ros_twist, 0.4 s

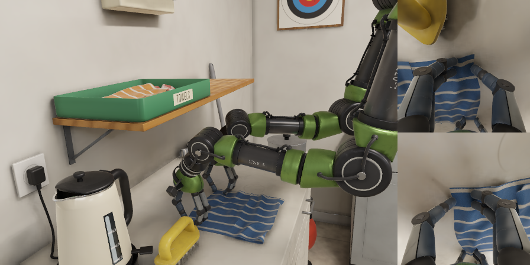R 560 -1 17, -2 0 -100, -100 1 2, 27, tips 0 -23 145, 12 21 146, -12 20 146. L 562 208 17, -2 1 -100, 98 -20 -2, 25, tips 0 22 145, 12 -19 147, -12 -20 146. Base. Camera 164 905 482, 44 -86 -26, -89 -44 -5

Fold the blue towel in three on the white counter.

right_twist: {linear: {x: -0.010, y: 0.000, z: 0.000}, angular: {x: 0.00, y: 0.04, z: 0.00}}
right_gripper: {position: 0.016}
right_thumb: {thumb_x: 0.000, thumb_y: 0.007, thumb_z: 0.000}
right_index: {index_x: 0.000, index_y: -0.011, index_z: 0.000}
right_middle: {middle_x: 0.000, middle_y: -0.011, middle_z: 0.000}
left_twist: {linear: {x: -0.009, y: 0.003, z: -0.002}, angular: {x: 0.01, y: 0.04, z: 0.00}}
left_gripper: {position: 0.011}
left_thumb: {thumb_x: 0.000, thumb_y: -0.011, thumb_z: 0.000}
left_index: {index_x: 0.000, index_y: 0.012, index_z: 0.000}
left_middle: {middle_x: 0.000, middle_y: 0.010, middle_z: 0.000}
cmd_vel: {linear: {x: 0.000, y: 0.000}, angular: {z: 0.000}}
